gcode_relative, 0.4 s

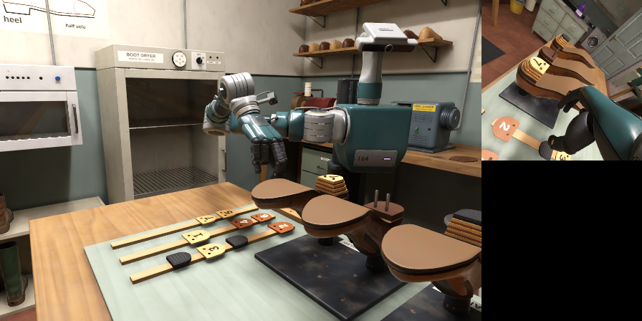R 384 -351 1012, 2 1 -100, 80 59 2, 53, tips 15 13 125, 23 80 126, 6 81 125, -10 40 66, -22 39 59. Base. Camera 1098 -396 1208, -97 -3 -23, -3 100 1

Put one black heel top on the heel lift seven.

G91 G1 X20.8 Y-50.8 Z-67.5 A0.0 B0.0 C0.0 S52.8
